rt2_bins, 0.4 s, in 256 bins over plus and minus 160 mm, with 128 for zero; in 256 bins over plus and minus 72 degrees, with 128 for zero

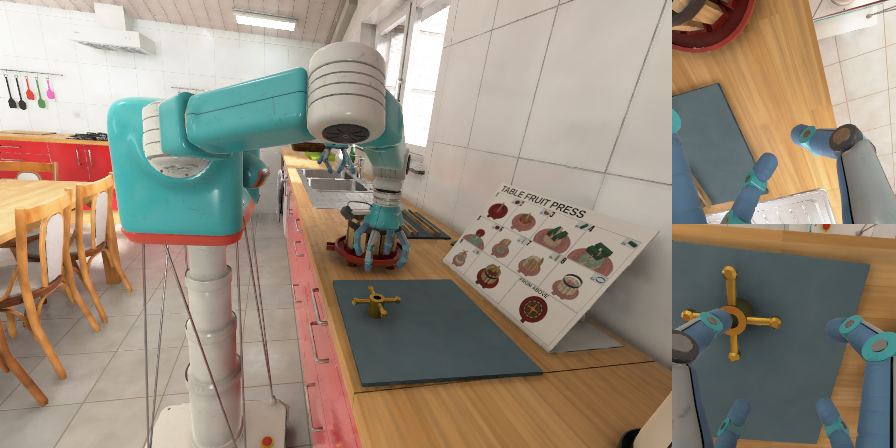R 436 -207 123, 0 0 -100, 59 80 0, 93, tips 0 -58 123, 49 0 123, 0 48 123, -50 0 123. L 373 243 243, 0 0 -100, -85 -52 0, 20, tips 0 17 123, 96 0 109, 0 -16 123, -96 0 109. Base. Camera 243 -845 416, 13 94 -32, 99 -11 8

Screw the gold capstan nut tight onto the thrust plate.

0 120 87 94 129 128 121 122 128 138 128 122 128 128 128 123 128 138 128 128 128 128 128 128 128 128 215 128 128 128 128 128 128 128 128 128 128 128 128 128 128 128
